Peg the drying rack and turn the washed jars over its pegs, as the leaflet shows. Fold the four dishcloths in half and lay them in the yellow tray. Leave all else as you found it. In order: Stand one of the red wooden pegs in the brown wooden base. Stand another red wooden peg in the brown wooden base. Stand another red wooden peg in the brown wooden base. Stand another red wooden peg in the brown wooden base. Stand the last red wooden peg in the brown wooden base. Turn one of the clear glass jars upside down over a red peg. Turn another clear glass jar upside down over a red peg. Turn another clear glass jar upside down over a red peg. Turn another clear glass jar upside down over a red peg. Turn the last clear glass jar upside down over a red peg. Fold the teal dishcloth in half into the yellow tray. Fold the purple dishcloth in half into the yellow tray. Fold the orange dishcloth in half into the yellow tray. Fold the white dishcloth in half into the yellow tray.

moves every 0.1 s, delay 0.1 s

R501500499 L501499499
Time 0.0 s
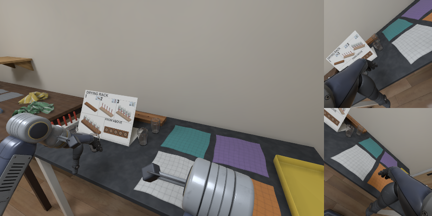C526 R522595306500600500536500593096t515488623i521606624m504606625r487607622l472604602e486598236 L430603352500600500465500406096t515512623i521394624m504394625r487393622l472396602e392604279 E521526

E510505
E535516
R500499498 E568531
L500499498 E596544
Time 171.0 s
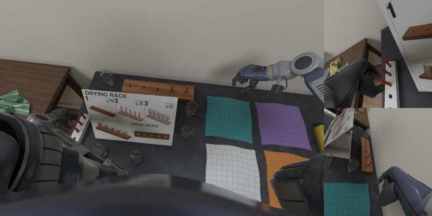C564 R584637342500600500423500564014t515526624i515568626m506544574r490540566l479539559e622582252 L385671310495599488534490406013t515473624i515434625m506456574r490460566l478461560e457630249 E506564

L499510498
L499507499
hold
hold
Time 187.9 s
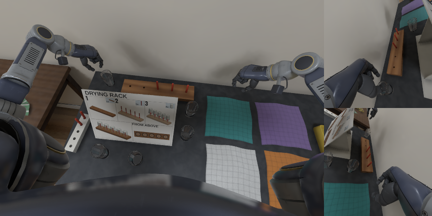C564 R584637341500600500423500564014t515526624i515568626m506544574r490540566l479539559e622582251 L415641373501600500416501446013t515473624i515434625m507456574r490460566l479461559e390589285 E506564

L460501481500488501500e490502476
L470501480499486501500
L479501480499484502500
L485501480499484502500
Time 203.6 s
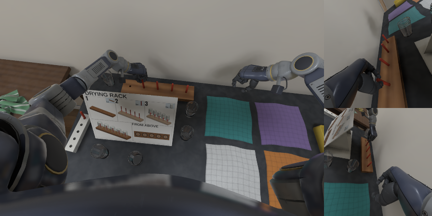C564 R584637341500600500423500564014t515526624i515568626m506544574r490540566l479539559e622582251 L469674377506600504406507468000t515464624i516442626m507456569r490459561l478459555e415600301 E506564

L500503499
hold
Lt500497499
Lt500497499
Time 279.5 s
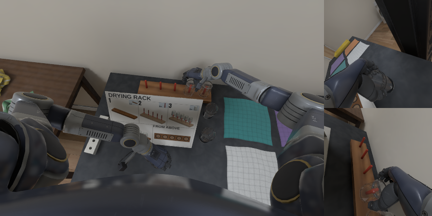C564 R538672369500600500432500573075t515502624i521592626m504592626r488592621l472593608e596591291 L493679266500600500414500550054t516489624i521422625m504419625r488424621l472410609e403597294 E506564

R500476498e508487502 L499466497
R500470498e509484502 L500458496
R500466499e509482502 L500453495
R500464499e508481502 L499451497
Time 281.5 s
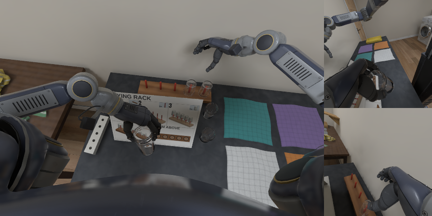C564 R541616362462593501452479585078t515500624i521593626m504593626r488594621l473592608e617576274 L484620281512590459401509490054t516489624i521422625m504419625r488425621l472410609e379573274 E506564

R501487489500505511500 L495487514490487501500
R500488489499505511500 L496487515490487501500
R500490489498504511500 L497487515490487500500
R501492490497504510500 L497489515490487498500
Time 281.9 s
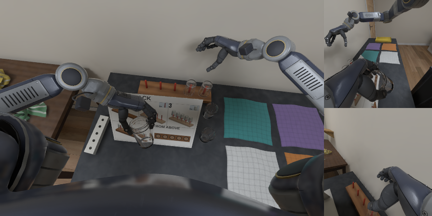C564 R541609357446584504464473589078t515500624i521593626m504593626r488594621l473592608e619580266 L481613288523582448406504466054t516489624i521422625m504419625r488425621l472410609e377571270 E506564

R501493491496503510500 L497490516491487496500
R500494491496502511500 L498490516492487493500
R499495491496503511500 L499491515493488491500t499479497i499511499e500511486
R500495491496503511500 L500492515493488491500
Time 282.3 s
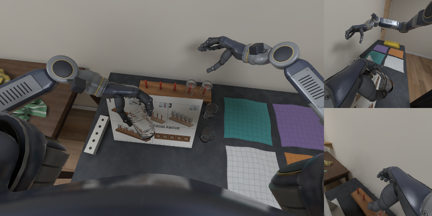C564 R540606353433574503473473592078t515500624i521593626m504593626r488594621l473592608e618586260 L481608295539572443415504447054t516489624i521422625m504419625r488425621l472410609e376573265 E506564

R500496491496503511500e497510489 L501493515494488490500
R500496491496502511500 L502494516494488490500
R499496491495502511500 L503495516493488490500
R499497491495503511500 L504495516493488490500
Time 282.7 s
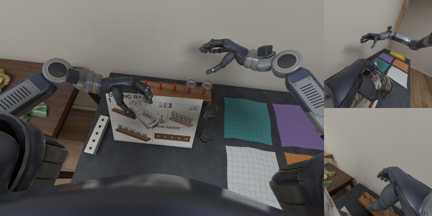C564 R540604350421562502482475595078t515500624i521593626m504593626r488594621l473592608e617591254 L482605303559559446428510432054t515489624i521422625m504419625r488424621l472410609e377580259 E506564

R499498490496503510500 L504496517493488490500
R499497490496503510500 L505496517494488490500
R499497490496502511500 L505496516494487491500e506513493
R499497489496502511500 L505496516493487491500e506512494
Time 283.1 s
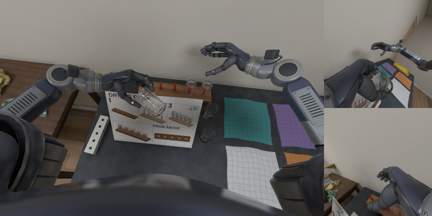C564 R539602346413548502490479597078t515500624i521593626m504593626r488594621l473592608e614597248 L485602311577543453443512418054t515489624i521422626m504419625r488424621l472410609e380588255 E506564

R499498489496503511500 L505496517493488490500e508515495
R499498490496503511500 L506497517494488490500e510517495
R498498490496502511500 L506497516494488490500e510516495
R498499489495502510500 L505497515493488490500
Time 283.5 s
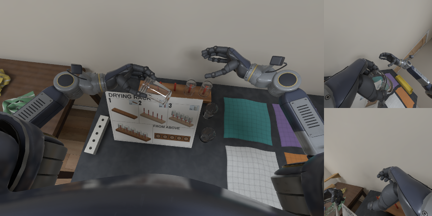C564 R539601342406533503498484599078t515500624i521593626m504593626r488594621l473592608e610603242 L488601320590526465462510408054t515489624i521422626m504419625r488424621l472410609e384594252 E506564

R498499489495503510500 L505497513493488490500
R498499489496503511500e490509485 L505497510494488490500
R498499489496502511500 L505498508494487490500
R498498489496502510500 L509498511495490492500
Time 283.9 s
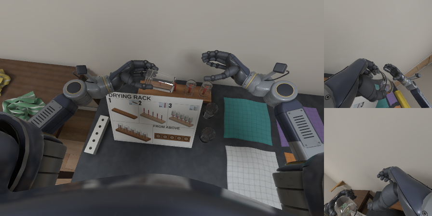C564 R538600338402517505504492600078t515500624i521593626m504593626r488594621l473592608e606607235 L490599327598509481480505402054t515489624i521422626m504419625r488424621l472410609e389601249 E506564

R498499490496502509500 L516496517497495496500
R499500493497502508500 L520496520498498498500t501479497m500508499
R499499495498502506500 L519498516
R499499496499501503500 L513499509500499500500
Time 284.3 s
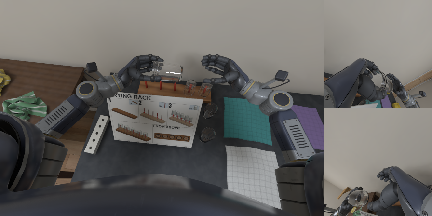C564 R537599335400503508508498600078t515500624i521593626m504593626r488594621l473592608e601611229 L497598335600500490490500400054t515489624i521422626m504419625r488424621l472410609e392606255 E506564

hold
L501498498
R499499497500500500500 L500499497
hold
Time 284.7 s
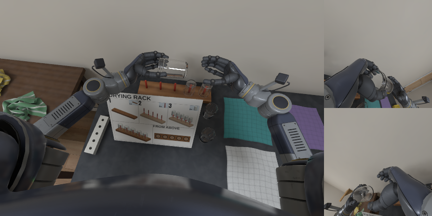C564 R537599334400500509509500600078t515500624i521593626m504593626r488594621l473592608e599612227 L500597337600500491491500400054t515489624i521422626m504419625r488424621l472410609e393606260 E506564

R500500500
hold
R499499499 L500499499
R495499498
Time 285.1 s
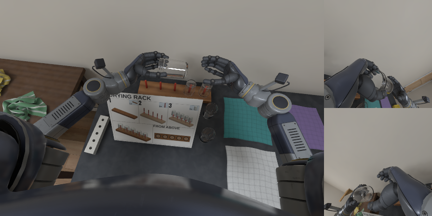C564 R537599334400500509509500600078t515500624i521593626m504593626r488594621l473592608e600612227 L500598337600500491491500400054t515489624i521422626m504419625r488424621l472410609e393606260 E506564

R490499498 Lt502479497r500502500
R483498499
R478497500
R474497500e503500511
